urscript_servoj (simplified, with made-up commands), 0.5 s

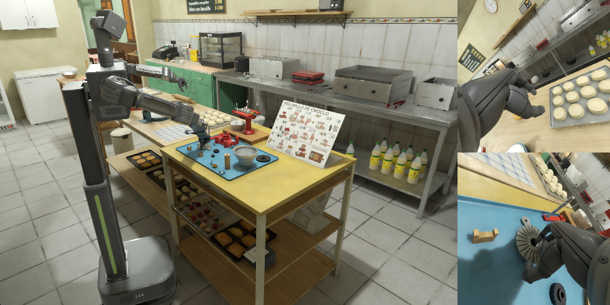R joints 65 3 -110 62 65 -25 15, 507 117 16, 0 0 -100, 49 87 0, 26, tips 13 13 90, 13 66 91, 6 36 63, -8 34 56, -18 33 51. L joints 83 91 -97 93 36 -39 74, 515 612 271, 31 14 -94, -72 -61 -33, 16, tips 13 -20 105, 12 -59 105, 5 -37 62, -9 -34 55, -18 -33 50. Torso joints 898. Base. Camera 123 -1553 765, 28 86 -42, 95 -33 -3
right: servoj([1.1413, 0.0490, -1.9164, 1.0894, 1.1307, -0.4296, 0.2701])
right: rq_move(173)
right: set_thumb([0.013, 0.013, 0.090])
right: set_index([0.013, 0.066, 0.091])
right: set_middle([0.006, 0.036, 0.063])
right: set_ring([-0.008, 0.034, 0.056])
right: set_little([-0.018, 0.033, 0.051])
left: servoj([1.4559, 1.5818, -1.6849, 1.6189, 0.6368, -0.6882, 1.2986])
left: rq_move(206)
left: set_thumb([0.013, -0.020, 0.105])
left: set_index([0.012, -0.059, 0.105])
left: set_middle([0.005, -0.037, 0.062])
left: set_ring([-0.009, -0.034, 0.055])
left: set_little([-0.018, -0.033, 0.050])
set_torso([0.898])
set_base([0.000, 0.000, 0.0000])

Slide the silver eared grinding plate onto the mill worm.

right: servoj([1.1063, 0.0202, -1.9271, 1.0141, 1.1618, -0.3981, 0.2266])
right: set_middle([0.006, 0.036, 0.062])
right: set_ring([-0.008, 0.033, 0.055])
left: servoj([1.4550, 1.5782, -1.6857, 1.6135, 0.6378, -0.6857, 1.2982])
left: set_index([0.012, -0.059, 0.106])
set_base([0.000, 0.000, 0.0001])
